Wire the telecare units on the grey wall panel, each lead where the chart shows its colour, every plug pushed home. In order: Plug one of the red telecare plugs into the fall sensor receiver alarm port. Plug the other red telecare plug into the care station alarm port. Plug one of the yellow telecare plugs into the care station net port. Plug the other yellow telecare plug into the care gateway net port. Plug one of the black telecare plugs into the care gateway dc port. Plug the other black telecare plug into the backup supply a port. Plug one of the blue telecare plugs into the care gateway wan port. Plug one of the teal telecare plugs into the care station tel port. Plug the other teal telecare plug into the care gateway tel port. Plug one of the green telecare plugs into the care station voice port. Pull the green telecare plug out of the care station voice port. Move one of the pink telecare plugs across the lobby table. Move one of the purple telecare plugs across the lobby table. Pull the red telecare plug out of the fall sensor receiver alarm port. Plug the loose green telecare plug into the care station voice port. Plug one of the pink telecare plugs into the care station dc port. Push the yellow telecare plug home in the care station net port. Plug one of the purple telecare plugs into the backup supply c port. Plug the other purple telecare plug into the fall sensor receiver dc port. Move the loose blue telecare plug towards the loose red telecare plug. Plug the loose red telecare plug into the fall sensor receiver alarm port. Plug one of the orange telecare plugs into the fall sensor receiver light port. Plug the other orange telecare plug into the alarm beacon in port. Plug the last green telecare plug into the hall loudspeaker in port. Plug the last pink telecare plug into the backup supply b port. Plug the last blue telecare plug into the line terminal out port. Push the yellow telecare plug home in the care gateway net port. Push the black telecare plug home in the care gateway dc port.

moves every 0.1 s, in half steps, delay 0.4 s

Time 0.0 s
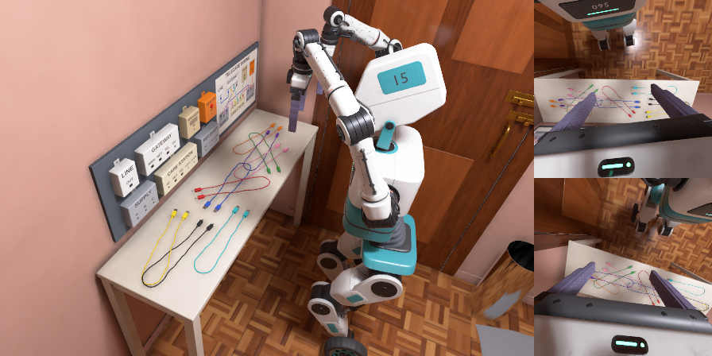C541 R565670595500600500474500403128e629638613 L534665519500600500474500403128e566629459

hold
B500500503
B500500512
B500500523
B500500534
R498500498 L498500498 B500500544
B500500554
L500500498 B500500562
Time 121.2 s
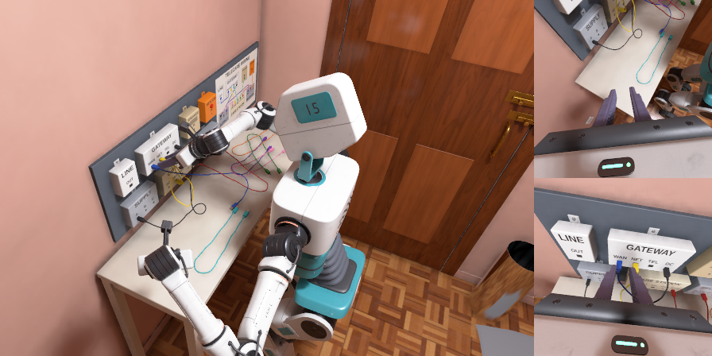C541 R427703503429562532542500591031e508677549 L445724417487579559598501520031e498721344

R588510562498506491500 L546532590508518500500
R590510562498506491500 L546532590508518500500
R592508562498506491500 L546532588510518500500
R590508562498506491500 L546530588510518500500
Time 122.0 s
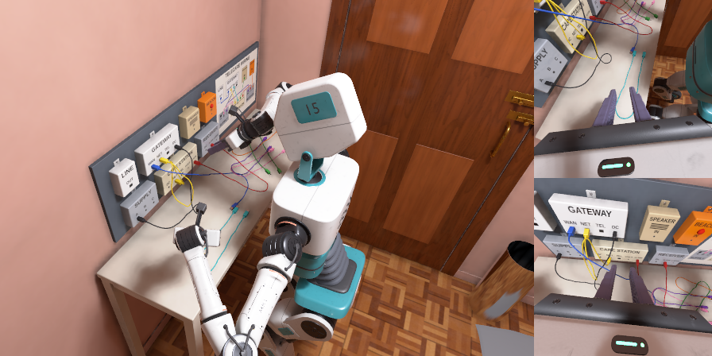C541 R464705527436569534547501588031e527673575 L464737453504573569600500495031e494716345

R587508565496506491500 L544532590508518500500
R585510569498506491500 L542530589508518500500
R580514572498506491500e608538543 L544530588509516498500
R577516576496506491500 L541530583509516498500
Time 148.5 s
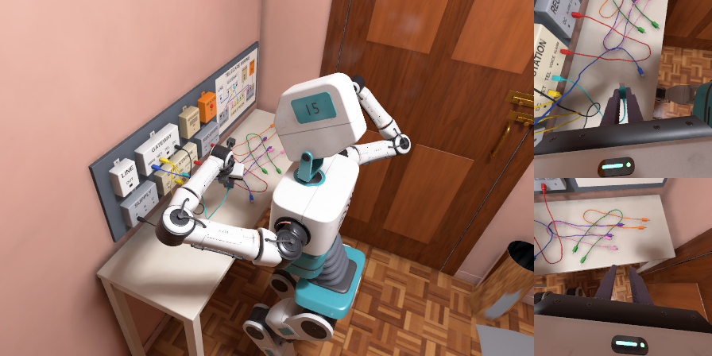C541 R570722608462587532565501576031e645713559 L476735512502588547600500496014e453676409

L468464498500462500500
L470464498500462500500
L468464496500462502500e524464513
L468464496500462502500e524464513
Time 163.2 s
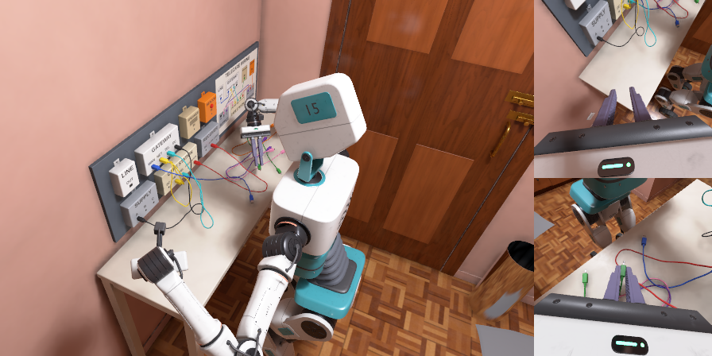C541 R505759570512577437402501482012e572700603 L440720408485581557597500525031e498718344

R477490471500538500500e537494497
R477490469500538502500e535502497
R477490471500536502500
R477490473500536500500
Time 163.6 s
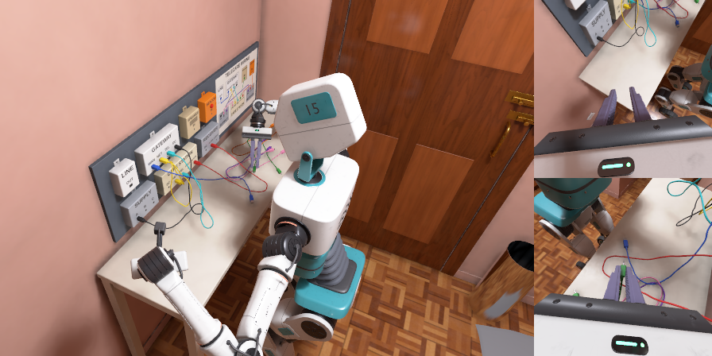C541 R499757563493577436401501511012e580701603 L440720408485581557597500525031e498718344

R477490471500538500500
R477490471500538500500
R477488473500538500500
R477490473500538500500
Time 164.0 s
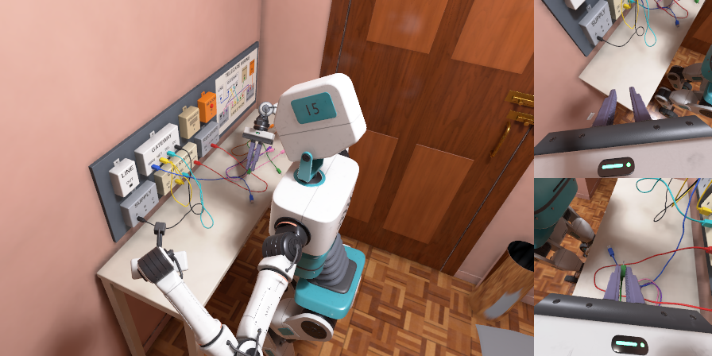C541 R494755557475577441408500539012e587701602 L440720408485581557597500525031e498718344

R477490473500538502500
R479490472498538502500
R479490472498538500500
R479490474500538500500
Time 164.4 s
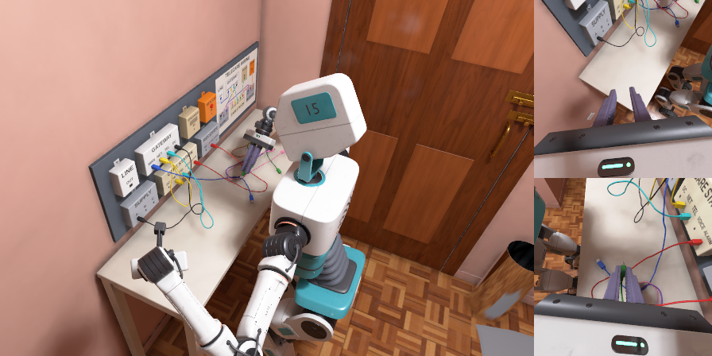C541 R489753551460577451423500564012e589701602 L440720408485581557597500525031e498718344

R477490473500538500500e465470502
R479490474500538500500e455460500
R479490474500538500500e442456495
R479490474498538500500e434454492
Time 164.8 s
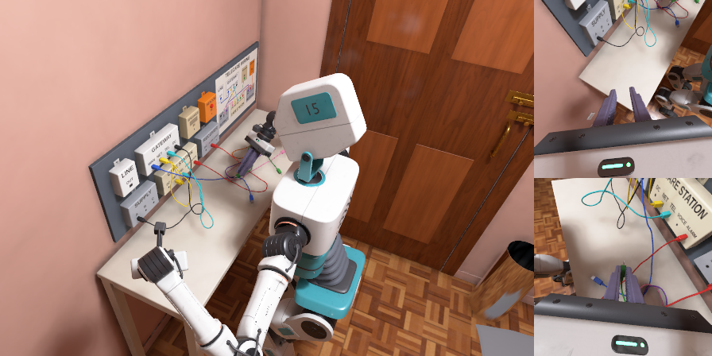C541 R484751544447577465445500583012e587698602 L440720408485581557597500525031e498718344

R479490474498540500500
R479490472500540500500
R479490474500538502500
R471492480500538502500
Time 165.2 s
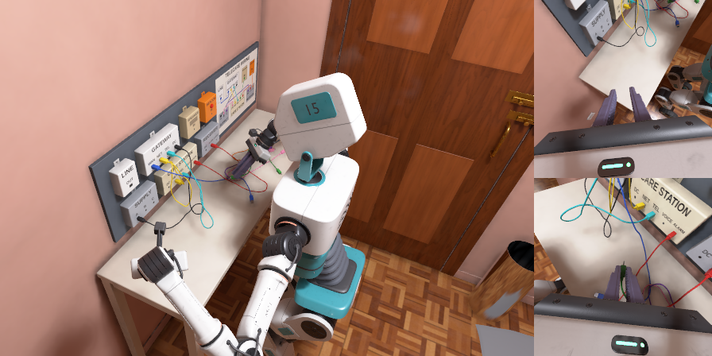C541 R480749539440577479467499594012e578692601 L440720408485581557597500525031e498718344

R463494491500538500500
R445498510500536500500e425470455
R428502525498534500500e434486459
R418504535500532500500e439498466
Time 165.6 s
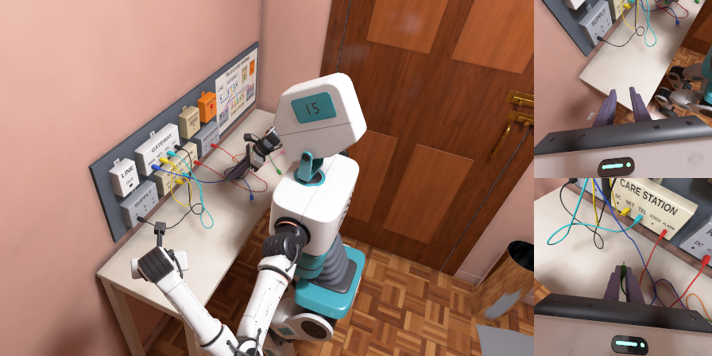C541 R475746533436577498496499600012e559681596 L440720408485581557597500525031e498718344

R417506539500530500500e445504469
R422508538500522502500e458508476
R431508534500514502500
R450504525
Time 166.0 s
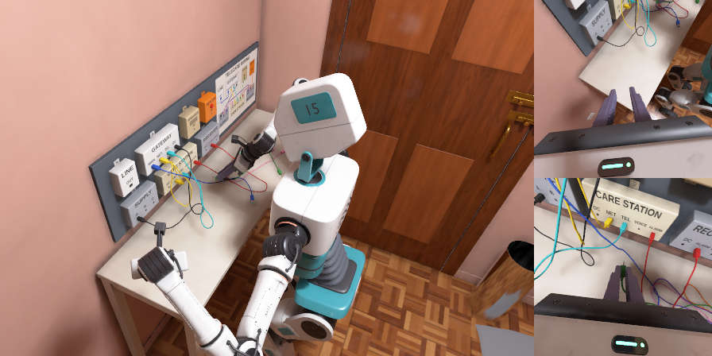C541 R461746535439577517526500597012e538674585 L440720408485581557597500525031e498718344

R471502515
R486500508
hold
hold
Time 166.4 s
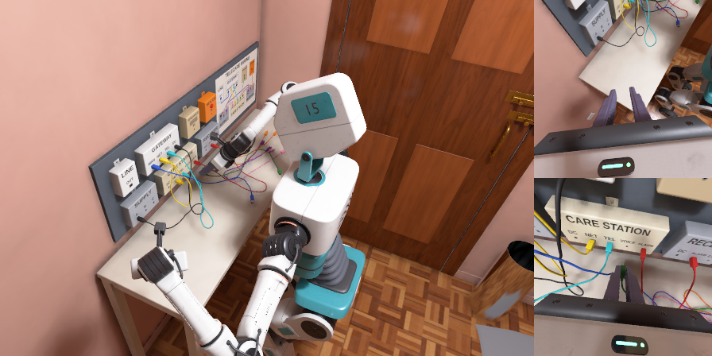C541 R445748543442577526541500591012e531677581 L440721408485581557597500525031e498718344

R500502500
hold
hold
hold
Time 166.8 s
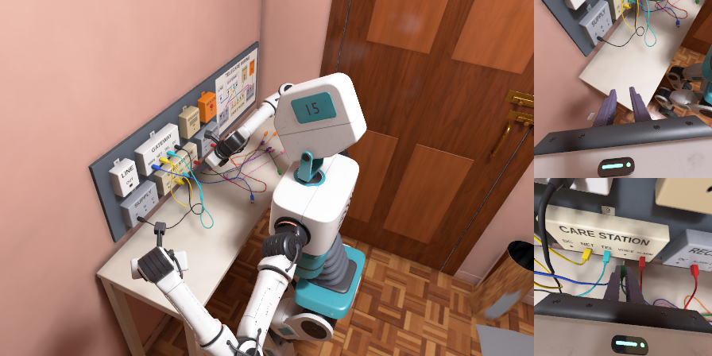C541 R442748545441577526540500592012e530677581 L440720408485581557597500525031e498718344

R493498503500502500500
R485496505
R484496507
R489498506
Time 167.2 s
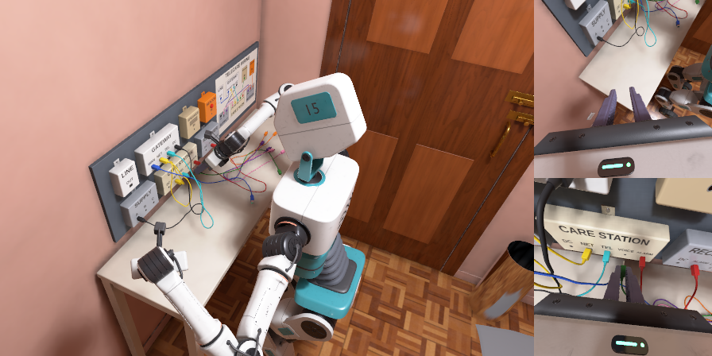C541 R442748545441577526540500592012e530677581 L440720408485581557597500525031e498718344

R491500504
R491500504
R491500504
R491500504
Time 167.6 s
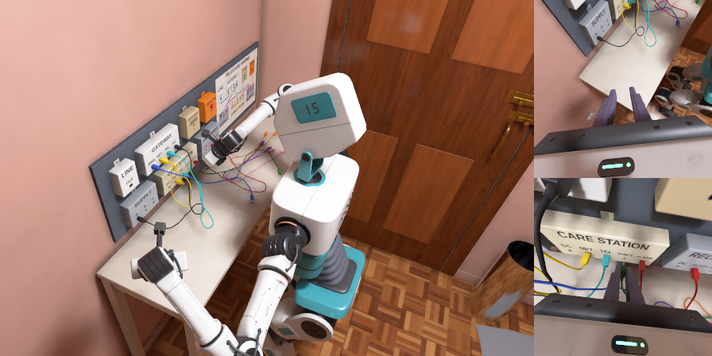C541 R439747546442577526541500591012e529678581 L440720408485581557597500525031e498718344

hold
R491500504
hold
hold
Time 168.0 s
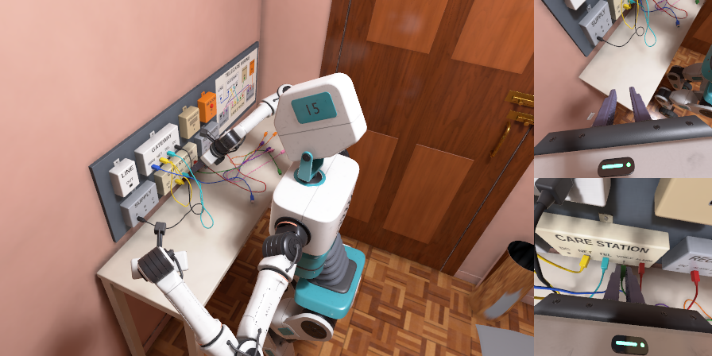C541 R438747546442577526541500591012e529678580 L441720408485581557597500525031e498718344

hold
hold
R489502504
R482502507
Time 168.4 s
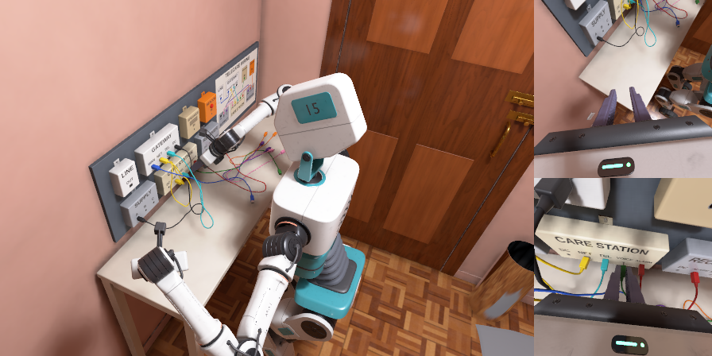C541 R437747547442577527541500591012e529678580 L440720408485581557597500525031e498718344

R478502510
R475502512
R476502510
hold
hold
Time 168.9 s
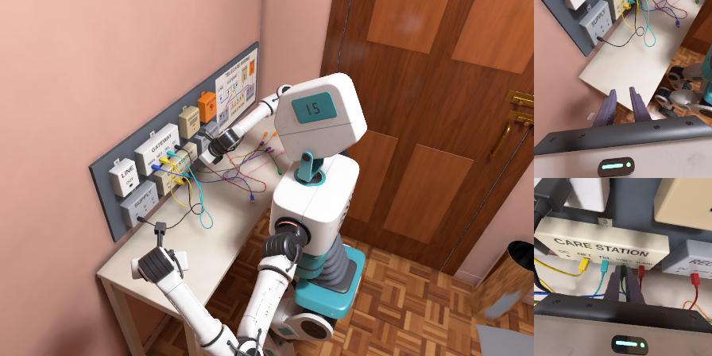C541 R436747547442577526541499591012e528679580 L441720408485581557597500525031e498718344

R491500502501500504519
R498500500
R500500500
hold
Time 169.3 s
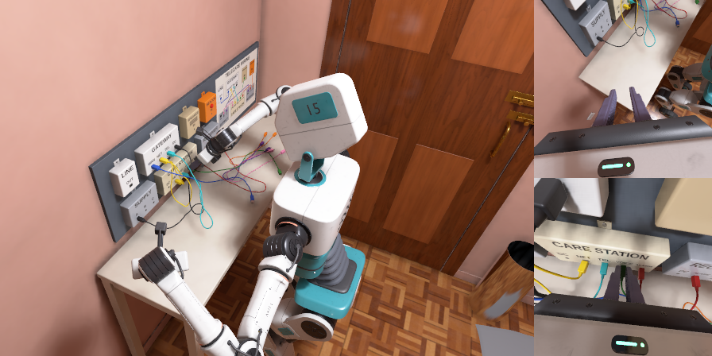C541 R435747548443578526541499591012e527679580 L441720408485581557597500525031e498718344

hold
hold
hold
hold
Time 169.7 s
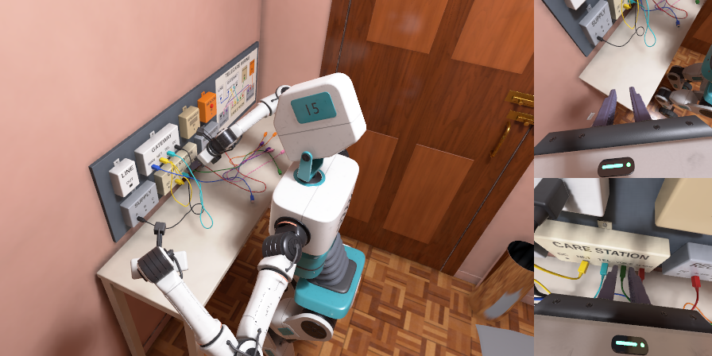C541 R435747548442577527541500591031e528679580 L440720408485581557597500525031e498718344

R500498500500500500469
hold
R502500498
R505500497
R511500494e504492499
R520500492500500500500e508490501
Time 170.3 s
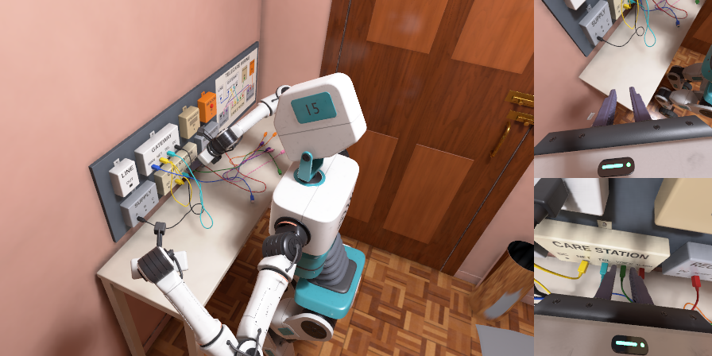C541 R435747548442577527541500591031e528679580 L440720408485581557597500525031e498718344

R534500484e511490504
R545496480e513488505
R547490487500502500500e519486508
R554484496500504500500e526484511
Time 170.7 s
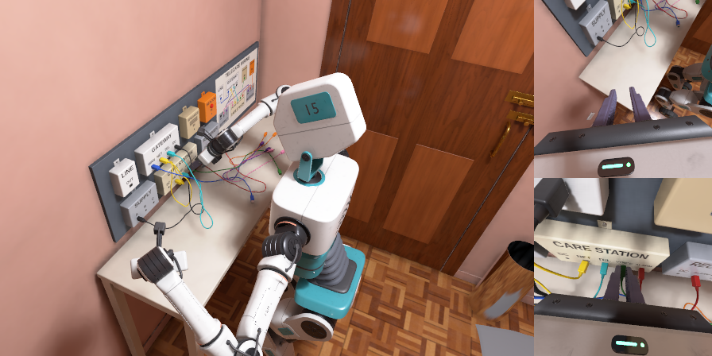C541 R436747547441576527541500591012e528678580 L440721408485581557597500525031e498718344

R561470510500508500500e540480516
R567456521498512498500e551476520
R570450528498514498500e557474519
R571448532500514498500
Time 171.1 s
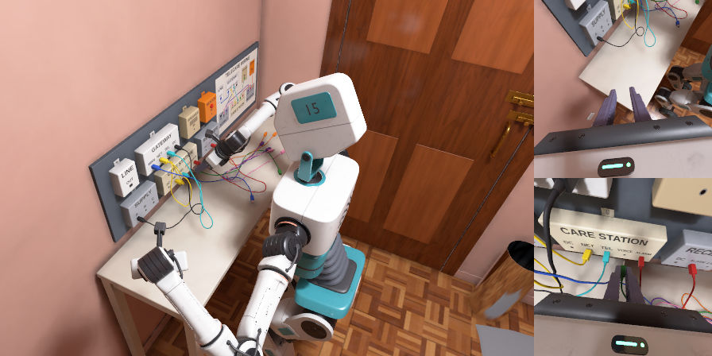C541 R445746544441576527542500591012e533675582 L440720408485581557597500525031e498718344

R571448532500514498500
R569452533500518498500
R560460540500524498500
R551470544500530498500
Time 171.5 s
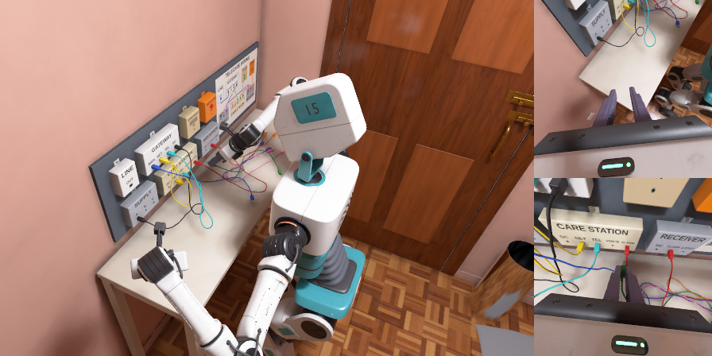C541 R460736549443576531549501587012e546670586 L440720408485581557597500525031e498718344

R544478547500534498500
R540480548502538500500e515484495
R539482550502538500500e514484492
R539482550500538498500e511488494
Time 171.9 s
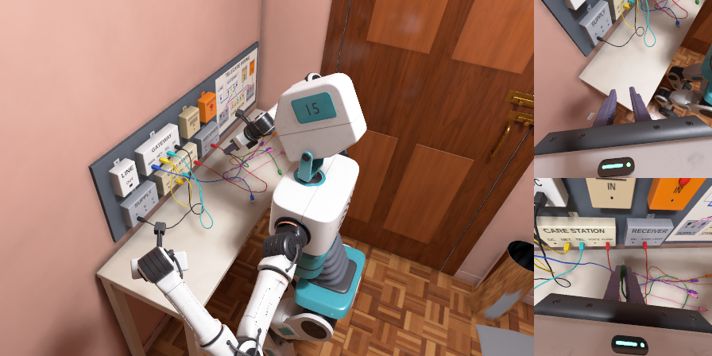C541 R474726557449577539562501579012e556668589 L440720408485581557597500525031e498718344

R539482550500538498500
R540484548500538500500
R540484546500538500500e513490494
R540482548502538498500e519478487
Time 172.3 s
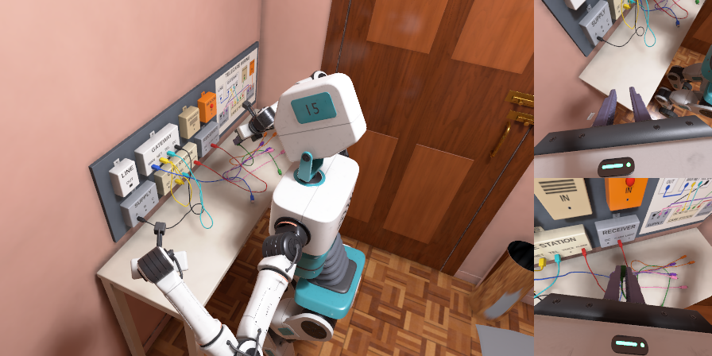C541 R484722568462576552581500559012e560665588 L440720408485581557597500525031e498718344

R538488546502538498500e514482490
R539494542500538500500e509494498
R539504540500538500500e506502503
R540510538500538500500e503506505
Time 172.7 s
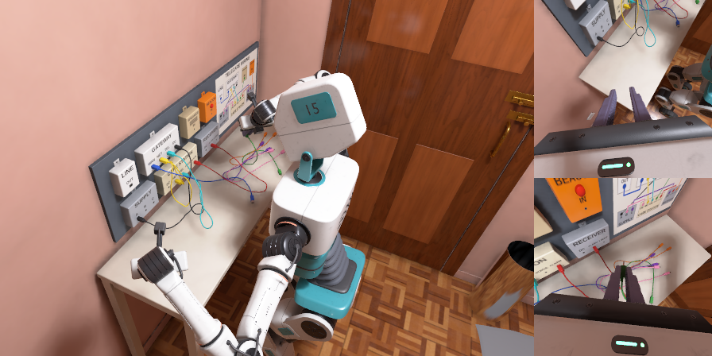C541 R492718578479577560594501533012e563663587 L440720408485581557597500525031e498718344

R540514536500536500500
R540514536500536498500
R540514536500538498500
R538514536502538500500
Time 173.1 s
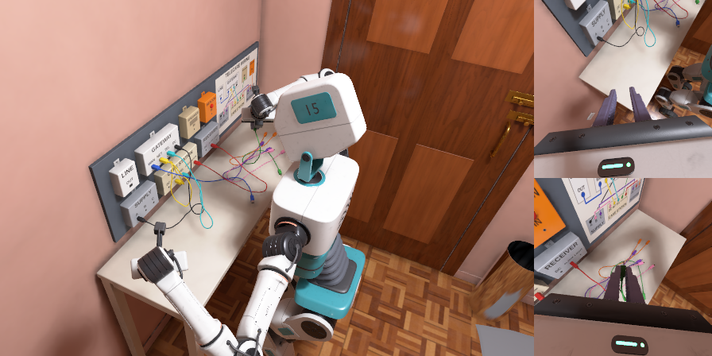C541 R500718587495577564600500508012e565662587 L440720408485581557597500525031e498718344

R538514536502538500500
R538514536500536500500
R538514536500536500500e507504503
R536514533500534500500e510496500
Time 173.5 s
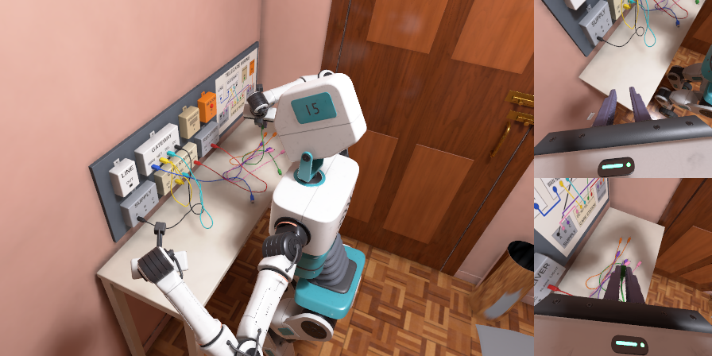C541 R510721596516577562597500475012e566666590 L440720408485581557597500525031e498718344

R528510524500526500500e508498500
R519506516500518500500e504500501
R511502508502510500500
hold
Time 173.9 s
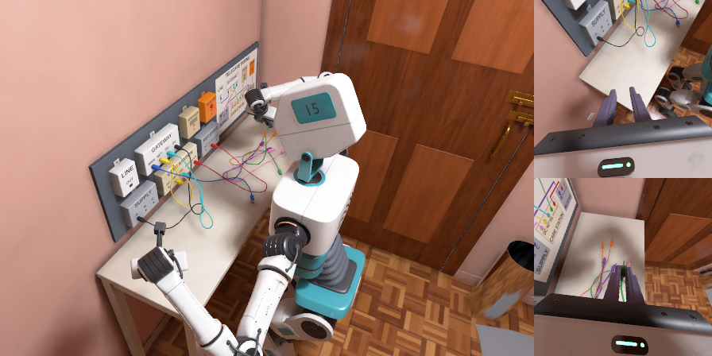C541 R519724604532577555586500449012e568667591 L440720408485581557597500525031e498718344

R500500500
hold
hold
hold
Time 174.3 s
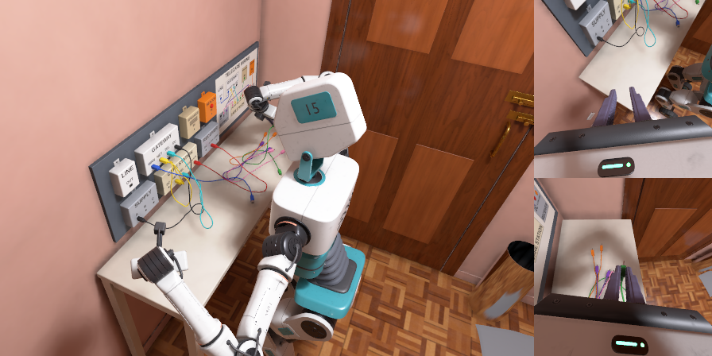C541 R522726607538577551580501439012e569667591 L440720408485581557597500525031e498718344

R507510507498502498500
R517524516
R532544526498504500500
R542558536500506500500
R549568544500508500500
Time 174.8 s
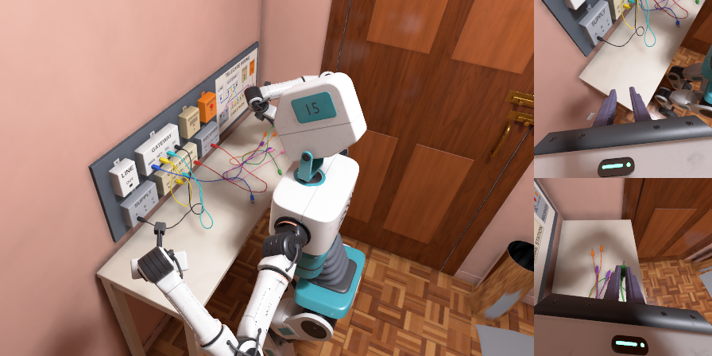C541 R522726607539577551580501439012e569667591 L440720408485581557597500525031e498718344

R550572546500508500500
R553572545500508500500e545564521
R551570544502508500500e547580521
R547570542502506498500e543588518
